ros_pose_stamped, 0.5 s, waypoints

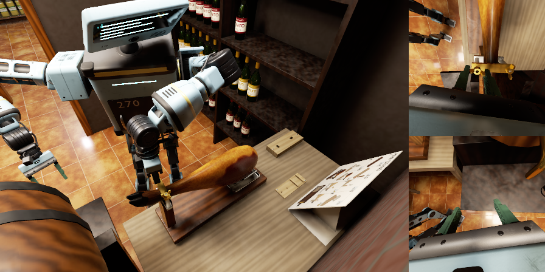R 337 -368 176, 42 32 -85, 61 -79 1, 75. L 476 47 314, 0 2 -100, 98 18 0, 32. Base. Camera 944 121 942, -70 14 -70, 19 98 1
right_pose: {position: {x: 0.3373, y: -0.3679, z: 0.1759}, orientation: {x: -0.909, y: -0.314, z: -0.261, w: 0.086}}
right_gripper: {position: 0.0749}
left_pose: {position: {x: 0.4764, y: 0.0475, z: 0.3138}, orientation: {x: -0.640, y: -0.768, z: -0.005, w: 0.006}}
left_gripper: {position: 0.0318}
base: {forward: 0.0000, left: 0.0000, turn_left: 0.000}

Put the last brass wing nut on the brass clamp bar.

right_pose: {position: {x: 0.3377, y: -0.3682, z: 0.1756}, orientation: {x: -0.909, y: -0.314, z: -0.261, w: 0.086}}
left_pose: {position: {x: 0.4769, y: 0.0467, z: 0.3159}, orientation: {x: -0.640, y: -0.768, z: -0.004, w: 0.008}}
left_gripper: {position: 0.0000}
base: {forward: -0.0001, left: -0.0002, turn_left: 0.000}
